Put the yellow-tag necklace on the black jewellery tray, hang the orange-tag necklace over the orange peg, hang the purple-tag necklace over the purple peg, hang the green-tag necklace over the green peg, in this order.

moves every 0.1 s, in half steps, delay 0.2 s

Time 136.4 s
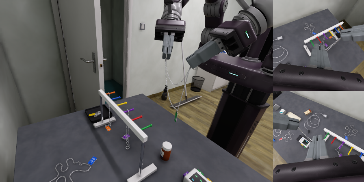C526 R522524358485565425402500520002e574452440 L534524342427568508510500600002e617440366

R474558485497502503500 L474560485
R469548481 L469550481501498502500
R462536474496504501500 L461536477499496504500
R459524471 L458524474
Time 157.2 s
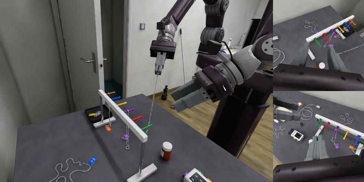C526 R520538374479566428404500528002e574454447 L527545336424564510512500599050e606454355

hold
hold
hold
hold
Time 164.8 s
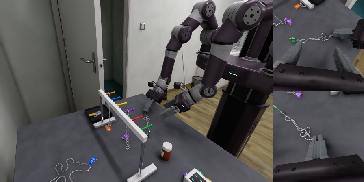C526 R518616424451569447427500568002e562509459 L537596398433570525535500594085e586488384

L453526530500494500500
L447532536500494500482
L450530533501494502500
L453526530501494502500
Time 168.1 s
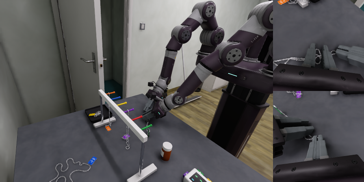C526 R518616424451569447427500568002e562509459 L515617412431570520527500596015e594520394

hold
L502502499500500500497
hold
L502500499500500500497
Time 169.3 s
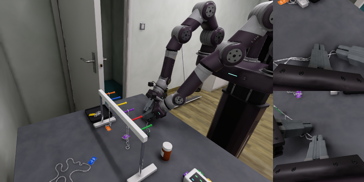C526 R518616424451569447427500568002e562509459 L515617412431569520528500596001e594520394

L502502499500500500505
hold
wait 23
R502490499 L501492497
R502480499 L503482497500502500500
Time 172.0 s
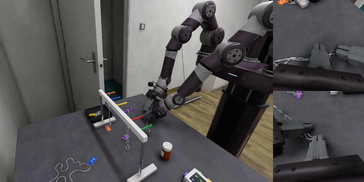C526 R518616424451569447427500568002e562509459 L515617412431569520528500596002e594520394

R501466497500498500500 L503468497500504500500
R501454496500496500500 L505456496500506500500
R500442494500496500500 L505440496501508502500
R498430492498494501500 L504430494503510501500
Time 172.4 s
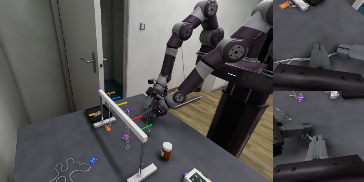C526 R518609424451569446426500567002e563502460 L515611411431569522530500595002e594514393

R498416492498494501500 L504416492502510499500
R498406492500494500500 L504406492500512500500
R497400490500492500500 L506400492500514500500
R499398490500492500500 L506398492500514500500
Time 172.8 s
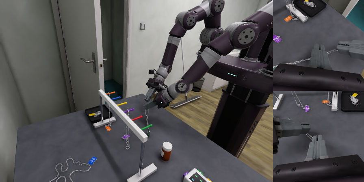C526 R517591422453568444423500564002e567486461 L516593409432568527537500593002e596498390

R499396490500492500500 L504396492503514501500
R498396486499492498500 L505396488503514501500
R498402480497490499500 L507402483500514500500
R497410472498490501500 L507406477500510500500
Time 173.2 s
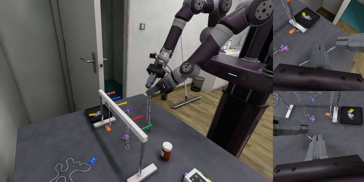C526 R517569420456568442420500560002e573468463 L517571407435568534546500589002e599479386

R499424458498488501500e512470498 L507418464e510430478
R499432446498486501500 L510428453
R502444434498486501500 L510442440500496500500
R505460425498484501500 L510458427500490500500
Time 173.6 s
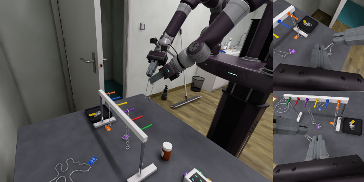C526 R516552412461568437415500553002e578458462 L519553400436567537550500587002e602463382

R505472412498482501500 L512468414500486500500
R505482404496482501500 L514478405500482500500
R505490398496482501500 L514488399500478500500
R507494397496482501500 L515494396500476500500
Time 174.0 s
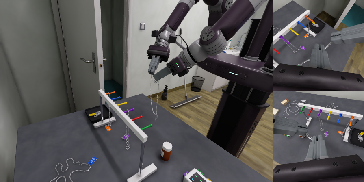C526 R517546393469567432409500542002e576456454 L521546381433567531541500591002e607458375

R507494397494482502500 L514496395498474501500
R506494401494484502500 L515496398498476501500
R506496414497486503500 L513496412498478501500
R506496427497486503500 L511496423500480500500
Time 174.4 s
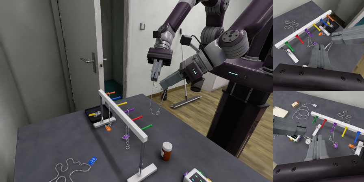C526 R518545370478565428404500529002e571461443 L524545359428567519525499597002e609457368

R504496440496488501500 L511498436500484500500
R504496453496492501500 L509498451498488501500
R503496465498494501500 L506496467497492499500
R502496480498496501500 L506496479499494498500
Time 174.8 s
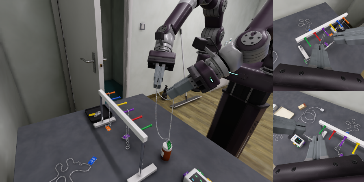C526 R518545356484564425402500521002e569465436 L526545344426567510513500599002e610458364

R501496491 L503498491500496500500
hold
hold
hold
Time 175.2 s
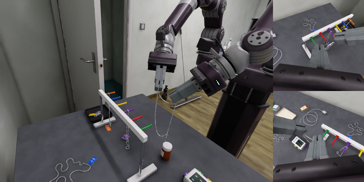C526 R519545352485564424402500519002e568466434 L527545341426567508510500599002e610457362

L503498501
hold
R501498504
hold
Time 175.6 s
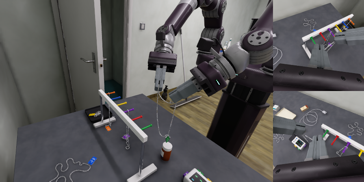C526 R519545352485563424402500519002e568466434 L527545341426567508510500599002e610457362

R501498504
hold
hold
hold
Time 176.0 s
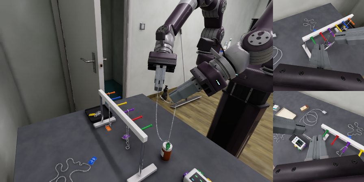C526 R518545353485563424402500519002e568466434 L527545341426567508510500599002e610457362

hold
hold
hold
hold
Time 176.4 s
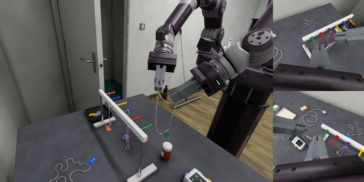C526 R518545353485563424402500519002e568466434 L527545341426567508510500599002e610457362

hold
hold
hold
hold
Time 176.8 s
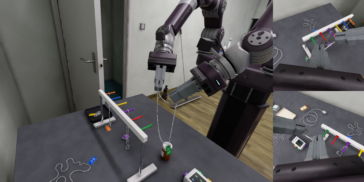C526 R518545353485563424402500519002e568466434 L527545341426567508510500599002e610457362

hold
hold
hold
hold
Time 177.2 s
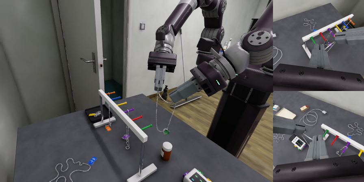C526 R518545353485563424402500519002e568466434 L527545341426567508510500599002e610457362

hold
hold
hold
hold
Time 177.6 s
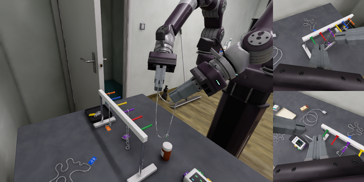C526 R518545353485563424402500519002e568466434 L527545341426567508510500599002e610457362

hold
hold
hold
hold
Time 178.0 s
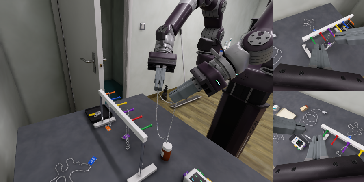C526 R518545353485563424402500519002e568466434 L527545341426567508510500599002e610457362

hold
hold
hold
hold
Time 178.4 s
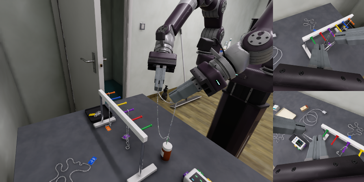C526 R518545353485563424402500519002e568466434 L527545341426567508510500599002e610457362

hold
hold
hold
hold
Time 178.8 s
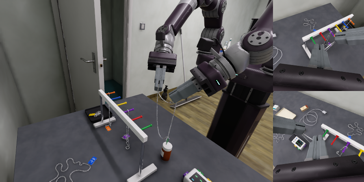C526 R518545353485563424402500519002e568466434 L527545341426567508510500599002e610457362

hold
hold
hold
hold
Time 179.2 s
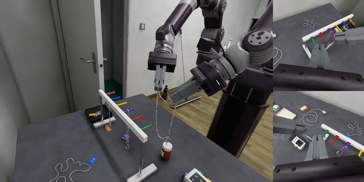C526 R518545353485563424402500519002e568466434 L527545341426567508510500599002e610457362

hold
hold
hold
hold
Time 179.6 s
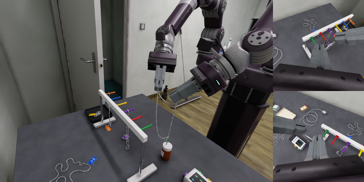C526 R518545353485563424402500519002e568466434 L527545341426567508510500599002e610457362

hold
hold
hold
hold
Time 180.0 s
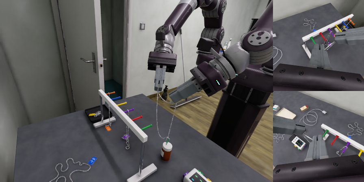C526 R518545353485563424402500519002e568466434 L527545341426567508510500599002e610457362

hold
hold
hold
hold
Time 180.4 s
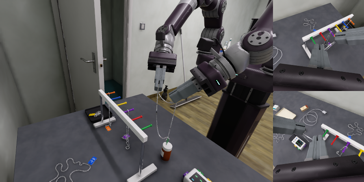C526 R518545353485563424402500519002e568466434 L527545341426567508510500599002e610457362

hold
hold
hold
hold
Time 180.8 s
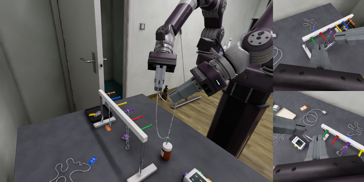C526 R518545353485563424402500519002e568466434 L527545341426567508510500599002e610457362

hold
hold
hold
hold
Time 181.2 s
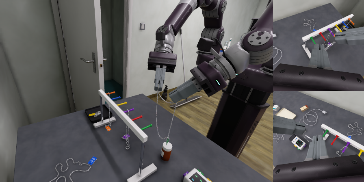C526 R518545353485563424402500519002e568466434 L527545341426567508510500599002e610457362

hold
hold
hold
hold
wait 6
